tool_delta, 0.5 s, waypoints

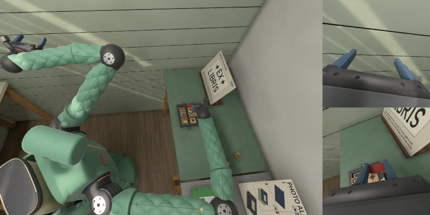R 306 981 549, 3 64 77, 100 0 -4, 40. L -703 602 740, 3 7 100, 99 10 -4, 110. Base. Camera 1947, 3 89 46, 100 -4 0

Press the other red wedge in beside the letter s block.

R491401522513500489490 L500500500
